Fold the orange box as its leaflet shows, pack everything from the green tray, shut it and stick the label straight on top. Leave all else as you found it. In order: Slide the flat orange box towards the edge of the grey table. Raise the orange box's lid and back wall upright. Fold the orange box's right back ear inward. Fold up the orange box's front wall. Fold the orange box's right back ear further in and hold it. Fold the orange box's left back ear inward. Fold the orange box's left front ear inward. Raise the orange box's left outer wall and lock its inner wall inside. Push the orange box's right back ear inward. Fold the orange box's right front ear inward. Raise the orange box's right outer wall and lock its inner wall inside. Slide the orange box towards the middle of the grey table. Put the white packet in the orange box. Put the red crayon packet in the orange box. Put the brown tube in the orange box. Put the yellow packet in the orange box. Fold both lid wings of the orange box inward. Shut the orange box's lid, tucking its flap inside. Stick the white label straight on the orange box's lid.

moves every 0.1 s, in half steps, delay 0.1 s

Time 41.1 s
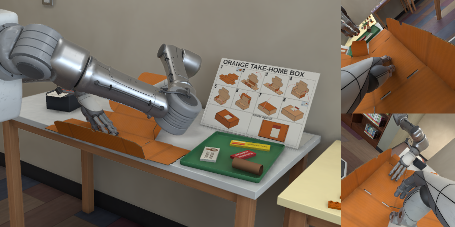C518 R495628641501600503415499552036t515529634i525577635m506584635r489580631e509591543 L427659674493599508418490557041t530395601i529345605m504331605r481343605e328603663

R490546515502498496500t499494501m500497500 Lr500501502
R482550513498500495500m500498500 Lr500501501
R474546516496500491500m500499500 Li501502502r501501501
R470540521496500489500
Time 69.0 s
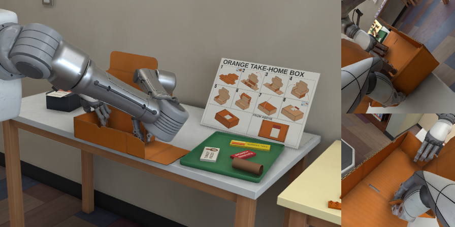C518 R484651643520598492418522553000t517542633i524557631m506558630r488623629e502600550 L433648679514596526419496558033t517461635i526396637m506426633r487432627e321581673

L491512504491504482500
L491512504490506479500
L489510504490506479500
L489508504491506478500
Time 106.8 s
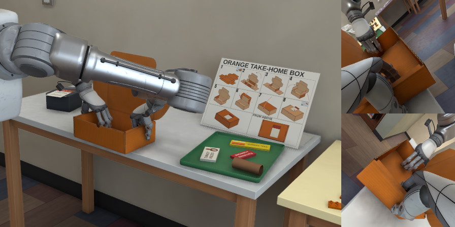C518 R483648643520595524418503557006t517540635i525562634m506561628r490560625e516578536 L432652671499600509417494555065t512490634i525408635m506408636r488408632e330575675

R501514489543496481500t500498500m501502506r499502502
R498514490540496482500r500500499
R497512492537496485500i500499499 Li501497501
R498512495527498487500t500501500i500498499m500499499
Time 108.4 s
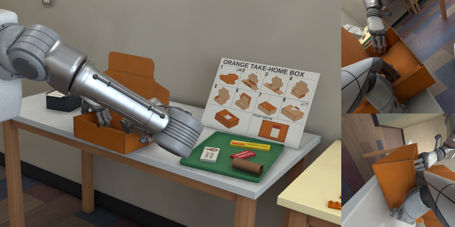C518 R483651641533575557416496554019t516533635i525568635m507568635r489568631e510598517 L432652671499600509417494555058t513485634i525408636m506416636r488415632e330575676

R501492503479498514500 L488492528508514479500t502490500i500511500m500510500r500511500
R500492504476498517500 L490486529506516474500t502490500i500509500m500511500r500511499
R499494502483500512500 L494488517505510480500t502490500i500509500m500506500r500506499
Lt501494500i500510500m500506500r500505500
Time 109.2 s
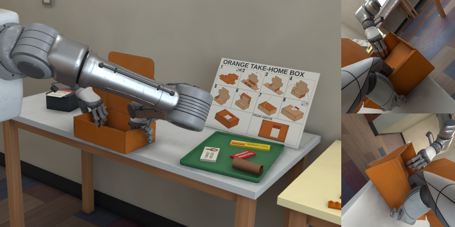C518 R484650641524587544416495555020t516533635i525568635m507568635r489569631e516584526 L431650677517598514423504563017t516466634i525432636m506434636r488432632e322576675

Lt500501500
R498498499
L496498498
R496498498 L495498497
R496498498
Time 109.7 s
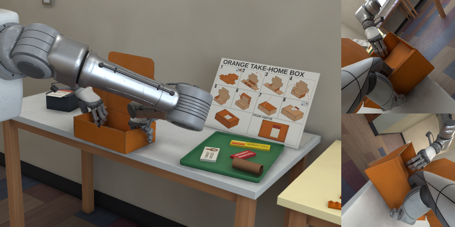C518 R483650641524587544416496555020t516533635i525568635m507568635r489569631e516584526 L431650677517598514422504563016t516466634i525434636m506434635r488432632e322576675

hold
hold
Rt501505500i500496500m500496500r500497500 Lt500497500i500505499m500502500r500504500
Rt501507500i500495500m500495500r500496500 Lt501496500i500507499m500504500r500506500
Rt501507500i500495500m500495500r500496500 Li500506500r500506500
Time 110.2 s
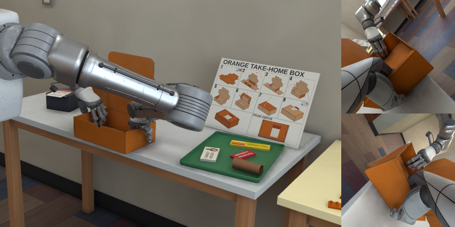C518 R483650641524587544416496555015t516535635i525566636m507566635r489567631e516584526 L431650677517598514422504563012t516464634i525437635m506435635r488435632e322576675

Rt501506500i500499500m500499500r500496500 Lt501496500i499500500m500504500r500506500
Rt501505500r500496500 Lm500504500r500506500
Rt500504499i499496499m500498499r500494500 Lt500501500m500504500r500501499
Rt501510496i499491497m500495498r500498499 Lt500496499i500505499m500500499r500503499
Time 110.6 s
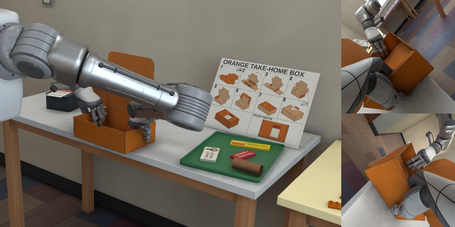C518 R483650641524587544416495555008t517541635i525565636m507565636r489564631e516584526 L431650677517598514423504563007t517462634i525437636m506439635r488440632e322576675

Rt502517493i498487496m499493497r500496498 Lt501488496i499509498m500501499
Rt502519492i498488496r500496498 Lt502481493i498511496m500504498r500504499
Rt502519493m500494498r500497499 Lt502481493i498511496m500505498r500505498
Rt501519493m500494498 Lt502481493i498512496
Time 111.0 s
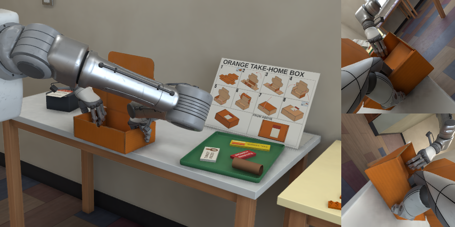C518 R483650641524587544416496555005t517542634i525563636m507563635r489563631e516584526 L431650677517598514423504563004t517460634i524440636m506439635r488440632e322576675

Rt501519493 Lt502481493m500505498
Rt501519493 Lt502481493r501505498
Rt501518493 Lt502481493
Rt501518493 Lt501481493
R503498508t501518493 L501498507t501481493
R508496524500498500500t501518493 L503498521500498500500t501481493
R512496539t501518493 L506496532t501481493
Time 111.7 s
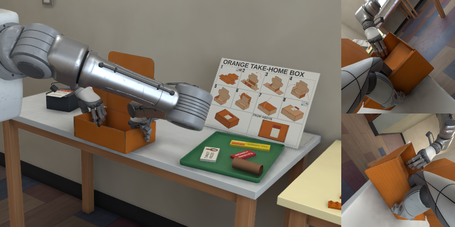C518 R484650643524587544416496554005t517542634i525563636m506563635r489563631e516584526 L431650678517598514423504563004t517460634i524440636m506440635r489441632e322576675

R514496545500496500500t501518493 L508496538500496500500t501481493i499512495
R510496534t501518493 L507496530t501481493
Rt501518493 L502496514t501481493
R500496500t500518493 L499496502t501481493
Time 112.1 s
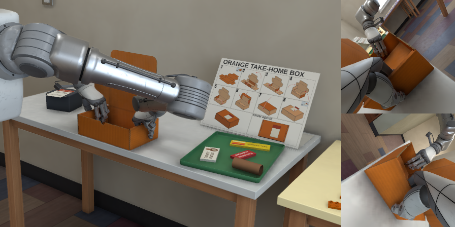C518 R486650651523587544415496552005t517542634i525562636m506563635r489563631e516580535 L433650684516598513421505562004t517460634i525440636m506440635r489441632e325576675

Rt500518493r500496499 Lt501481493
Rt500518493 Lt502481493
Rt500518493 L498498499t502481493 B503499500
Rt500518493r500496498 Lt502481493 B512498499
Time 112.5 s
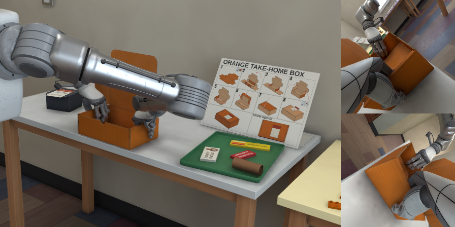C518 R486650651523587544415496552005t517542634i525563636m506563635r489563632e516580536 L433650685516598514421504562004t517460634i525440636m506440635r489441632e325576675

Rt500518493 Lt502481493 B524495498
Rt500518493 Lt502481493 B535493498
Rt500518493 Lt502481493 B541491498
Rt500518493r500497499 Lt502481493 B542491497
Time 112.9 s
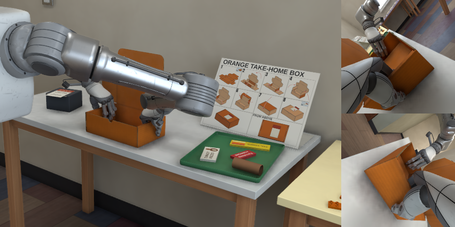C518 R494650658523587544415496553005t517542634i525563636m506563635r489562631e522580541 L441650692516598514422504562004t517460634i525440636m507440635r489441632e332576681

Rt500518493 Lt502481493 B537492497
Rt500518493 Lt502481493 B528494498
Rt499518493 Lt502481493m500504498 B516496499
Rt499518493 Lt502481493
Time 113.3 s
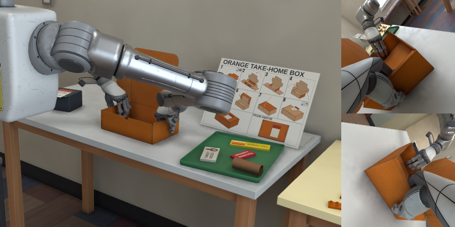C518 R506650667523587544415495553005t517542634i525563636m506563635r489563631e535580551 L454650702516598513422504562004t517460634i525440636m507440635r489441632e345576694

Rt499518493 Lt502481493
Rt499518493 Lt502481493
Rt499518493r500496498 Lt502481493
Rt499518493 Lt502481493
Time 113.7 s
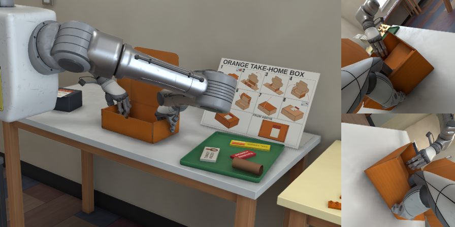C518 R506650667523587544415496553005t517542634i525563636m506563635r489563631e535580551 L453650701516598514422504563004t517460634i525440636m507440635r489441632e345576693

Rt499518493 Lt502481493
Rt499518493r500497499 Lt502481493
Rt499518493 Lt502481493
Rt499518493 Lt502481493
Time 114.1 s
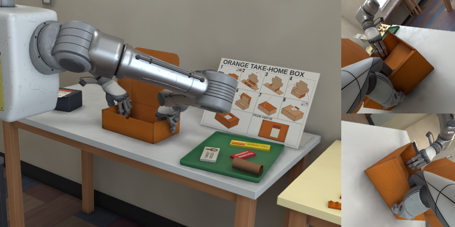C518 R506650667523587544416496553005t517542634i525563636m506563635r489563631e535580551 L453650701516598513422504562004t517460634i525440636m507440635r489441632e345576693

Rt499518493 Lt502481493
Rt499514495i499492497m500496498r500497499 Lt502486495i498509496m500503498r500503499
Rt499505498i500497499m500499499r500499500 Lt501495499i499503499m500501500r500501500
Rt500499500i500501500m500501500r500501500 L499498497t500501500i500499500m500499500r500499500
hold
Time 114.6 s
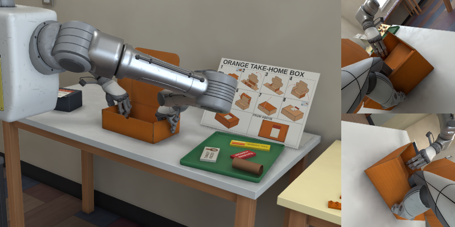C518 R506650667523587544416496553006t517541634i525563636m507564635r489563631e535580551 L453650702516598514422504562006t517461634i525439636m507439635r489440632e345576693

Ri500501500m500501500r500501500 Lt500501500r500499499
Rt500499500i500501500r500501500 Li500499500m500499500
R496498498t500497500i500503500m500503500r500503500 Lt500503500i500497500m500497500r500497500
Rt499491500i499506500m500506500r500506500 Lt499507499i500492499m500494500r500492500
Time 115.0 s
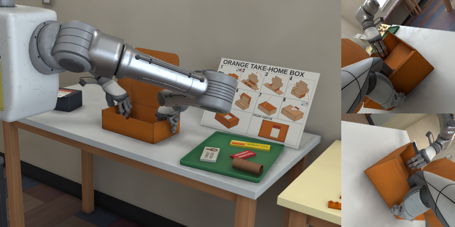C518 R506650667523587544416496553010t517540634i525566636m507565636r488565631e535580551 L453650701516598514422504562009t516463634i525437636m507437635r489439632e345576693

Rt498490500i500508500m500508500r500509500 Lt499509500i500489499m500491500r500490500
Rt498489500i500509500m500510500r500510500 Lt498510500i500490500m500489500r500489500
Ri500505500m500506500 Lt499506500r500492500
Rm500502500r500502500
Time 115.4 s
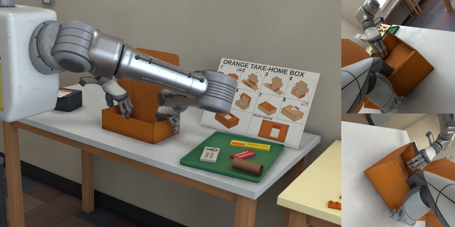C518 R506650667523587544416496553029t515529634i525574636m507574636r488574631e535580551 L453650701516598514422504562028t515472634i525426635m507428635r489428632e345576693

hold
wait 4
R498500499
R497492496 L497492496
R494458490 L492456489
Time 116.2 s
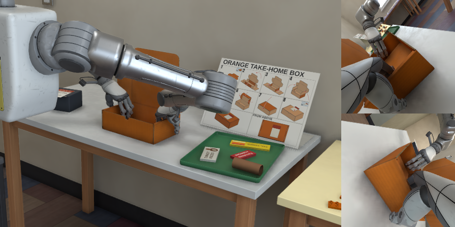C518 R506650667523587544416496553034t514526634i525576636m507576635r488576631e535580551 L453650701516598514422504562034t515474634i525424635m507424635r489424632e345576693

R488420483 L487414482
R485404481 L484390479500498500500
R487412482 L483394480498492499500e471440510
R495432482496504503500 L484408496496472496500e466452505
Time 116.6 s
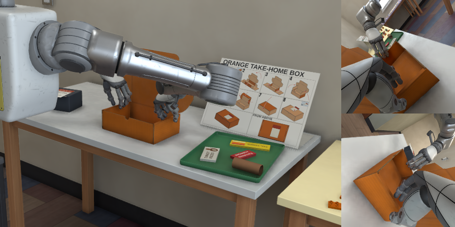C518 R504633664524587544416496554034t514526634i525576636m507576635r488576631e538572547 L450630698516598514421505561034t514474634i525424635m507424635r489424632e339565696

R506454479491510509500 L486424511492450494500
R521472470484520514500 L486432520491434491500
R537482462479530521500 L487434522491428491500
R549488451471538528500 L486434524490426488500
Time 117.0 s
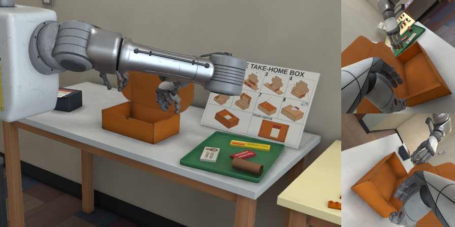C518 R508626657520593532424494565034t514526634i525576636m507576635r488576631e540565543 L448615701515598515403511522034t514474634i525424635m507424635r489424632e329561695

R560490443464544531500 L488434525490426488500
R562490442463548533500 L489436526492424489500
R559492444466546532500 L493438528492424489500
R538494463479528521500 L505446536492424489500
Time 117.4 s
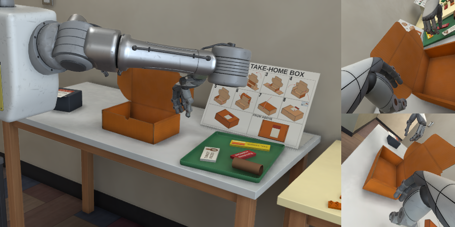C518 R518625646506600507447497585034t514526634i525576636m507576635r488576631e541559538 L446603706514598516405518475034t514474634i525424635m507424635r489424632e325564693

R514496485489510508500 L517458546491424491500
L538472559491424491500
L551486563493430492500
R497498501501500498500 L538494541496454496500
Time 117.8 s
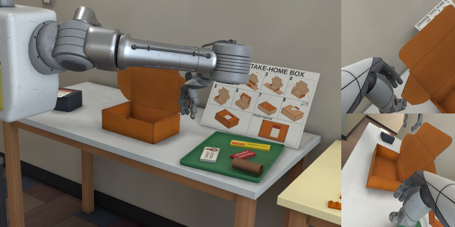C518 R522625643499600499455501589034t514526634i525576636m507576635r488576631e541557536 L451596717513598516433520429034t514474634i525424635m507424635r489424632e336569695

L515498514
hold
hold
R498498499
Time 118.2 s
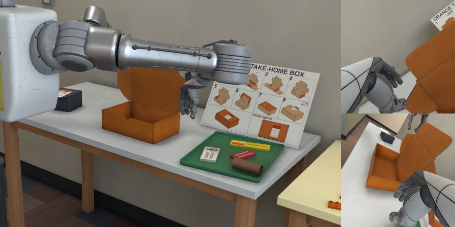C518 R522624643500600499455500589034t514526634i525576636m507576635r488576631e541557535 L454595720511598516443520420034t514474634i525424636m507424635r489424632e346571695

hold
R501500498 L499500502
R501500498 L499500502
hold
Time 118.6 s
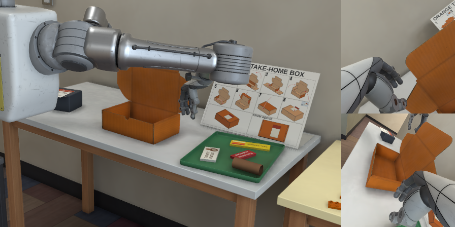C518 R522625643500600499455500589034t514526634i525576636m507576635r488576631e541557535 L454596721511598517443520420034t514474634i525424636m507424635r489424632e346571695

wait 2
Re499510506
Re496540500
Re492566498
R496500498e487578498
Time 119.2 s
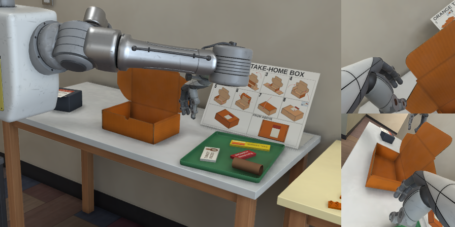C518 R522625643500600499455500589034t514526634i525576636m507576635r488576631e541560535 L454596721511598516443520420034t514474634i525424636m507424635r489424632e346571695

Re485578504
Re480582504
Re475586510
Re471586514
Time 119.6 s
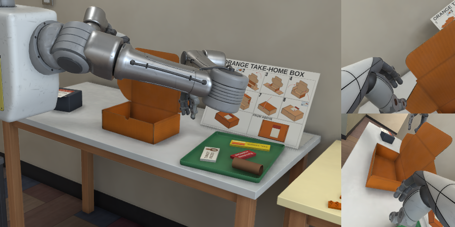C518 R522625643500600500455500589034t514526634i525576636m507576635r488576631e538576534 L454596721511598516443520420034t514474634i525424636m507424635r489424632e346571695

Re474568516
R498500499
hold
hold
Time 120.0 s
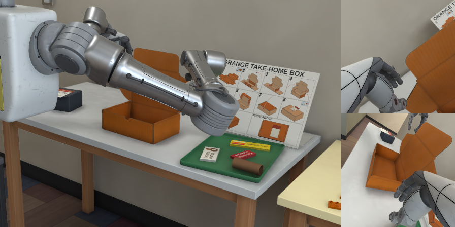C518 R522625643499600500455500589034t514526634i525576636m507576635r488576631e533589535 L454596721511598516443520420034t514474634i525424636m507424635r489424632e346571695

hold
Le509520496
Le521554486
Le530580475
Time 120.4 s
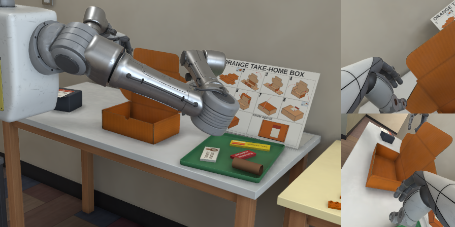C518 R522625643500600499455500589034t514526634i525576636m507576635r488576631e533589535 L454595721511598516443520420034t514474634i525424636m507424635r489424632e348576694

Le536586469
Le543584463
R498498499 Le546576462
hold
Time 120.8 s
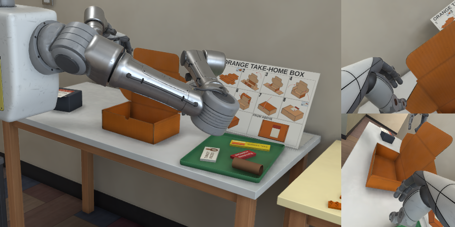C518 R522625643500600499455500589034t514526634i525576636m507576635r488576631e533588535 L454596721512598516443520420034t514474634i525424636m507424635r489424632e353589689

hold
hold
hold
R522504469500468500500t500499500i500501500m500501500r500501500
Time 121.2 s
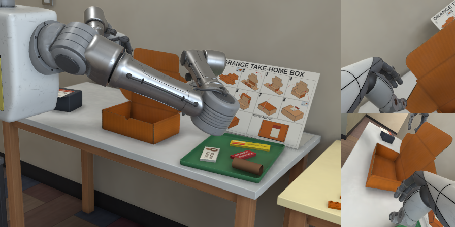C518 R522625643500600499455500589034t514526634i525576636m507576635r488576631e533588535 L454596721511598516443520420034t514474634i525424636m507424635r489424632e356594686

R549510437500434500500t499495500i500504500m500504500r500505500
R561512423502418501500t499492500i500508500m500508500r500508500
R561512423499418502500t498490500i500510500m500510500r500510500
R558512424499418502500t498490500i500511500m500511500r500510500
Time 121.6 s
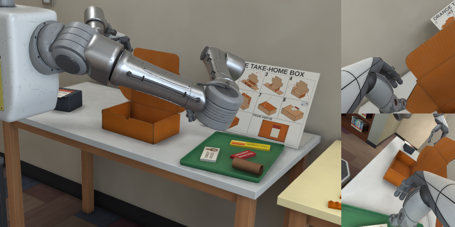C518 R534628629500600500417500556050t513518634i525584636m507584636r488584631e535583534 L454596721511598517443520420034t514474634i525424636m507424635r489424632e356594686

R553510428499422502500t499492500m500508500r500508500
R532506453499448502500
R512500481
hold
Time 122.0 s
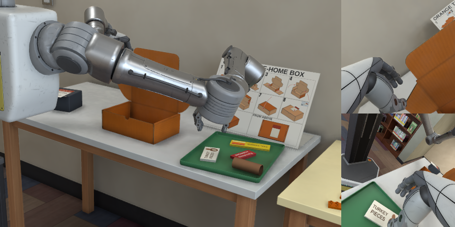C518 R541630619499600501402499522065t512510634i525591636m507592636r488592631e536581537 L455596721511598517443520420034t514474634i525424636m507424635r489424632e356594686

hold
R498496499499500497500
R498498499
R498524504i500502500r500499500
